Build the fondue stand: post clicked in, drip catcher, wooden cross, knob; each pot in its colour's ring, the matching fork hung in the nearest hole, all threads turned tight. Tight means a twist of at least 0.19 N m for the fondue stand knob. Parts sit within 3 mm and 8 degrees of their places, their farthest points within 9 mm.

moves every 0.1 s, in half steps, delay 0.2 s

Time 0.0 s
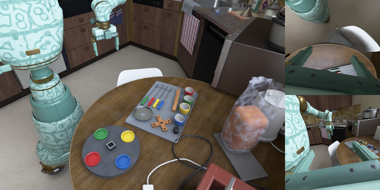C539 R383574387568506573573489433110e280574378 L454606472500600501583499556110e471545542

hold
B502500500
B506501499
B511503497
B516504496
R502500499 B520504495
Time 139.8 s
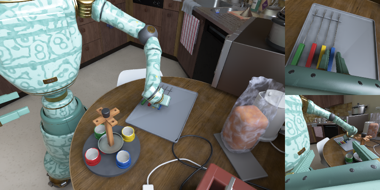C539 R403595360572506569570489429110e299594355 L528654426528576558590501456020e506577457

hold
L500500500500500500480
hold
hold
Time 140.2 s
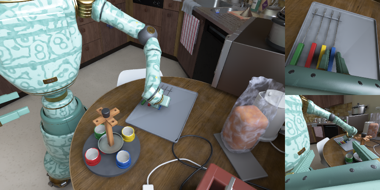C539 R403595360572506569570489429110e299594355 L528655427528577558590500456020e506578457

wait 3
L498488501
L497476499497502499500
L493456490492504506500
L488440479486504512500
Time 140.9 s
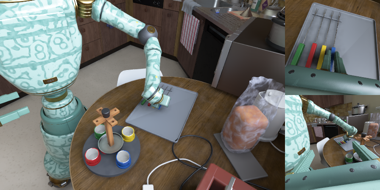C539 R403595360572506569570489429110e299594355 L527654427528577558590500456011e506578457

L480434470481504515500
L473434460476506519500
L468432454474506522500
L467430448472506524500
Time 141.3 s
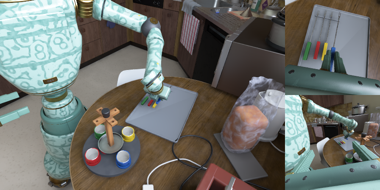C539 R403595360572506569570489429110e299594355 L524641421523586546588502452011e510571462

L463430443472506524500
L462428444472506524500
L461428442472506524500
L461428442472508524500
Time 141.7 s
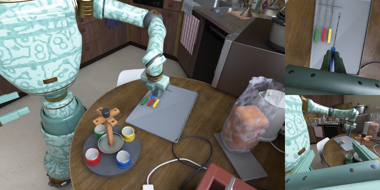C539 R403595360572506569570489429110e299594355 L516626409509596525584506446011e512564466

L459428440471508522500
L459428440471506522500
L458428439472506524500
L457430437472506524500
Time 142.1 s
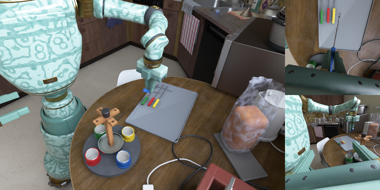C539 R403595360572506569570489429110e299594355 L507609395493600504580508440011e513559465

L457430437471508522500
L457428437471508522500
L454428437472506524500
L456432438472506524500
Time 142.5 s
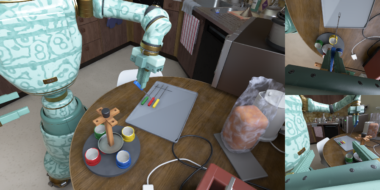C539 R403595360572506569570489429110e299594355 L498594381476596483575507434011e513557461

L457432437471506522500
L454432437471506522500
L456434438471508522500
L458440442471508522500
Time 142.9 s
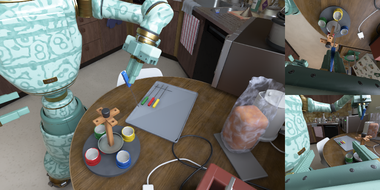C539 R403595360572506569570489429110e299594355 L489580369461586468571506430011e512557454

L463452450475506520500
L471464457478504517500
L480480470485502513500
L487492485492502506500
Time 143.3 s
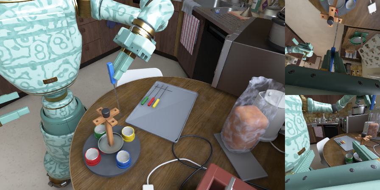C539 R403595360572506569570489429110e299594355 L480566355445569453566501425011e510559446

L494498495497500502500
hold
hold
hold
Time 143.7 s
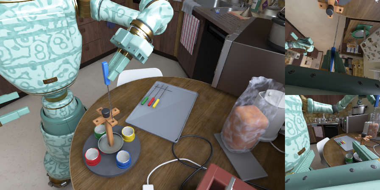C539 R403595360572506569570489429110e299594355 L477564351441563450565500424011e508561444

hold
L500504500
L499506503
L499510503
L499514503
L499514503
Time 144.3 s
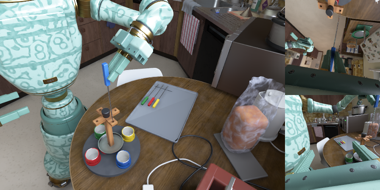C539 R403595360572506569570489429110e299594355 L477565351441564450565500424011e508562444

L500512500
L500508500
L498504501
hold
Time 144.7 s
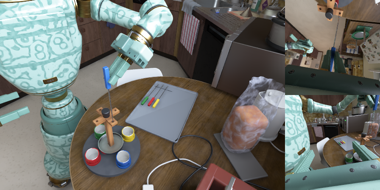C539 R403595360572506569570489429110e299594355 L477569351442564450565500424011e508563445

hold
L500500500
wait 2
L498504501
L498510501
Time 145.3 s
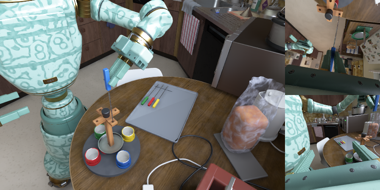C539 R403595360572506569570489429110e299594355 L477569351442564450565500424011e508564445

L500518500
L500526500
L498536501
L498546501
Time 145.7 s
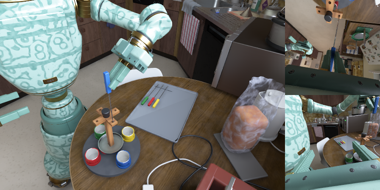C539 R403595360572506569570489429110e299594355 L477573351442564450565500424011e508565445

L500556500
L500564500
L498568501
L498568501
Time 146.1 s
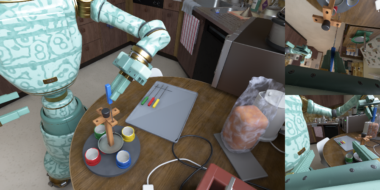C539 R403595360572506569570489429110e299594355 L477584351442564450565500424011e507570447

L498558501
L500548500
L500536500
L498524501
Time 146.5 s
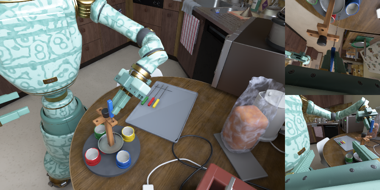C539 R403595360572506569570489429110e299594355 L477598351442564450565500424011e504578449

L498512501
L500506500
hold
hold
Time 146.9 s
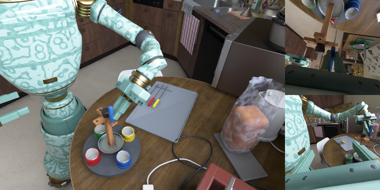C539 R403595360572506569570489429110e299594355 L477603351442564450565500424011e503580449

L499500503502500499510
L499500503500500500508
L500500500
hold
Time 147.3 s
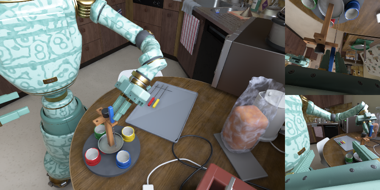C539 R403595360572506569570489429110e299594355 L477603351442564450565500424020e503580449

L501498502
L505492507
L512486514502500499500
L525480526507500495500
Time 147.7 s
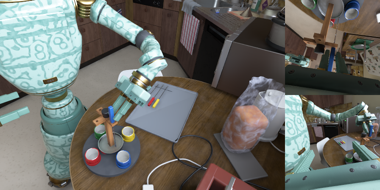C539 R403595360572506569570489429110e299594355 L477603351442564450565500424019e503581449

L534478540512498489500
L538488552520496484500
L536502560527494479500
L533514562529492478500
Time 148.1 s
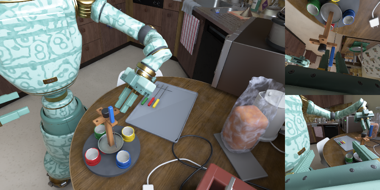C539 R403595360572506569570489429110e299594355 L483599358446570454566501425019e506576453

L530522562529494478497
L529528567530494477500
L528532570530494477500
L530534572529494475500
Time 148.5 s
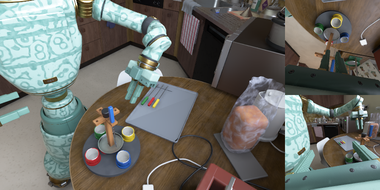C539 R403595360572506569570489429110e299594355 L490603372461586468571506430016e510569459

L529538575529494478500
L531540573529494478500
L530540572530494477500
L526538567530494477500
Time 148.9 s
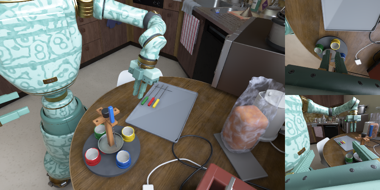C539 R403595360572506569570489429110e299594355 L497611388478597487576508435016e512565466

L526538562529494478500
L524538561529494478500
L524538561529494475500
L524540564529492475500
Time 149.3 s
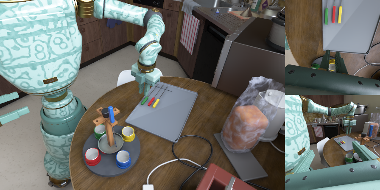C539 R403595360572506569570489429110e299594355 L503620403495600509580509441016e512563469

L523540562529492478500
L523540559529494478500
L524540556530494477500
L522542553530494477500
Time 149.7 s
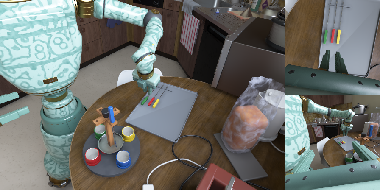C539 R403595360572506569570489429110e299594355 L508629417511594531585507448016e512564470

L518542548529494478500
L514546541526494478500
L513550533523494480500
L508542519515496487500
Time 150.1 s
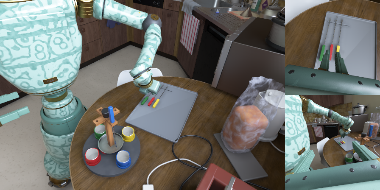C539 R403595360572506569570489429110e299594355 L513638427523583550588504453016e511568466

L501530509
L501514504502500499500
hold
hold
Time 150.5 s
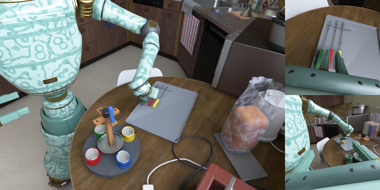C539 R403595360572506569570489429110e299594355 L515647432529574561590501456016e509573461

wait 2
L500506500
L500512500499500498500
L501518502
L501524504
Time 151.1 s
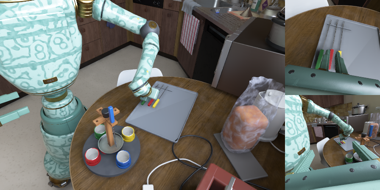C539 R403595360572506569570489429110e299594355 L515648432529574561590501456016e508574461

L501526504e492522506
L502522503e493520505
L499516503
L500510500
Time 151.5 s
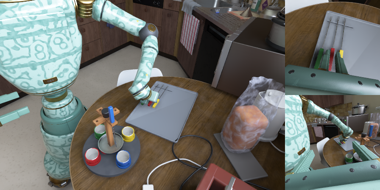C539 R403595360572506569570489429110e299594355 L515653433530574561590500456016e507577461

hold
hold
L501500502498500501484
hold
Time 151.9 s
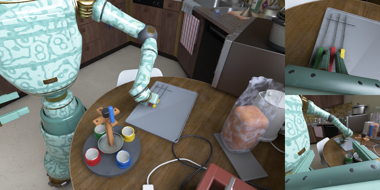C539 R403595360572506569570489429110e299595355 L515656433530574561590500456016e506579461

hold
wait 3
L497488499499502498500
L496474498
L493452490493502505500
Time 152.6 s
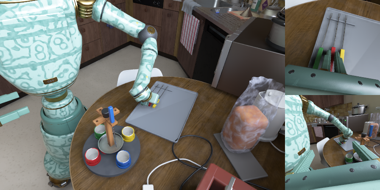C539 R403595360572506569570489429110e299595355 L515656433530574560590500456011e506579462

L486436480488502511500
L479426466484504516500
L472422456479506519500
L468418449476506521500
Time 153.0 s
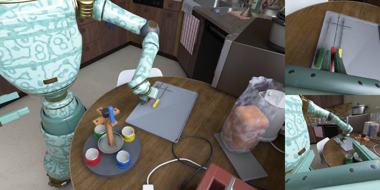C539 R403595360572506569570489429110e299595355 L514646430529578555589500454011e509573464

L465418444476506521500
L463418443476506521500
L463418443476504519500
L463418443476504519500
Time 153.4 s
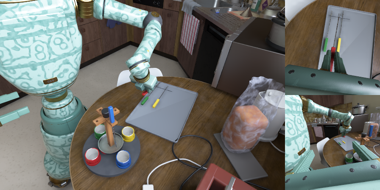C539 R403595360572506569570489429110e299595355 L507628419518590539586505449011e512564466

L462418441476506521500
L461420439476506521500
L461420439476506519500
L461420439476506519500
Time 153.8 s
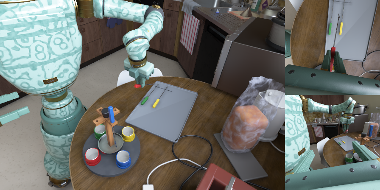C539 R403595360572506569570489429110e299595355 L498610406505598520582507444011e513558464

L460420438476506521500
L459420436476506521500
L459420436475506520500e494492463
L458420434475506520500
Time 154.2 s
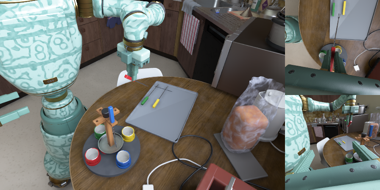C539 R403595360572506569570489429110e299595355 L491594394493600504579508439011e513553459

L458422434475506520500
L458422434475506520500
L455422434475506520500
L455424434475506520500
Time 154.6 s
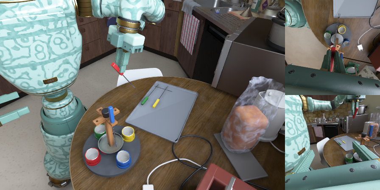C539 R403595360572506569570489429110e299594355 L480574377476596484574508433011e512550450

L458430434473506521500
L461446439473506521500
L464468447473506521500
L471500457471506522500
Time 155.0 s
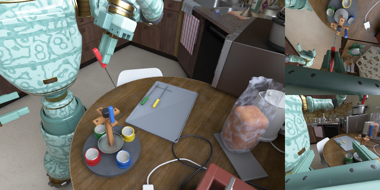C539 R403595360572506569570489429110e299594355 L471557362461586468570505428011e508548439

L480528470473506521500
L490544485483504514500e491574511
L495546496490502507500
L497536499495500503500
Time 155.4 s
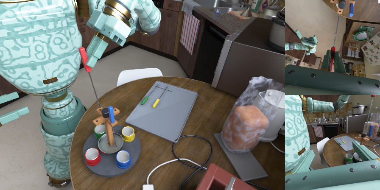C539 R403595360572506569570489429110e299594355 L464557352446571454565501424011e506559436

L498520501
hold
L500502500
hold
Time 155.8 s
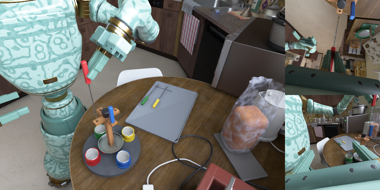C539 R403595360572506569570489429110e299594355 L464564351443567451565499424011e504567438

hold
hold
L499502503
L498506504
L498510504
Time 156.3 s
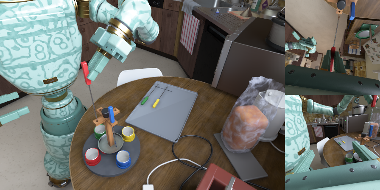C539 R403595360572506569570489429110e299594355 L464565351444567451565499424011e504568438

L498512501
L498512501
L498512501
L501508502
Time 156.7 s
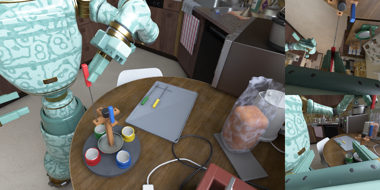C539 R403595360572506569570489429110e299594355 L464567352444567451565500424011e504569439

L501504502
L498502501
L498500501
hold
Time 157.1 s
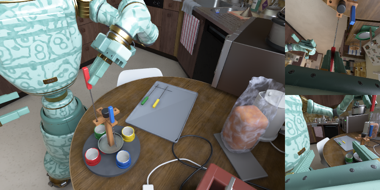C539 R403595360572506569570489429110e299594355 L464569352444567451565499424011e504570439

hold
L500504500
L500510500
L500518500
L500526500
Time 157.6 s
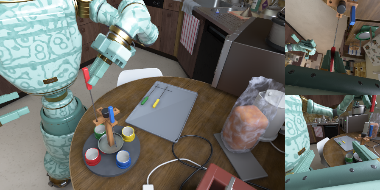C539 R403595360572506569570489429110e299594355 L464570352444567451565499424011e504571439

L499536503
L499546503
L500558500
L498564501
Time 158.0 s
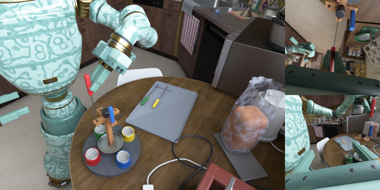C539 R403595360572506569570489429110e299594355 L464574351444567451565499424011e503574441

L498566501
L499566503
L499560503
L498550501
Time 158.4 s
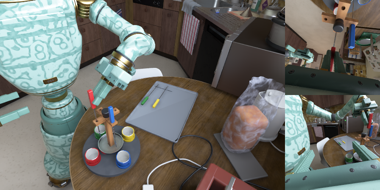C539 R403595360572506569570489429110e299594355 L464590352444567451565499424011e501582444

L498534501
L498522501
L500512500
L501508502
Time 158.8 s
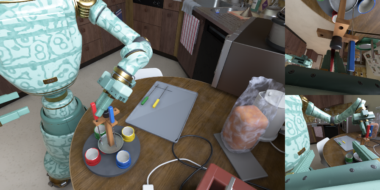C539 R403595360572506569570489429110e299594355 L464601352444567451565499424011e498587447

hold
L498500501
hold
hold
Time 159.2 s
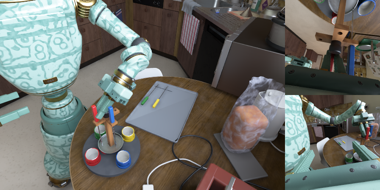C539 R403595360572506569570489429110e299594355 L464603352444567451565499424011e498588447

L500498500500500500510
L500498500500500500508
hold
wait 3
L501498502
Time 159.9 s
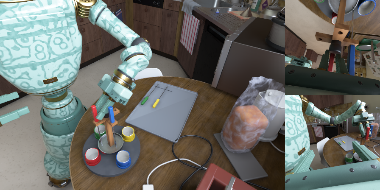C539 R403595360572506569570489429110e299594355 L464603352444567451565499424019e498588447

L506492505e499502503
L513484513
L525470526505500497500
L540454541510498493500
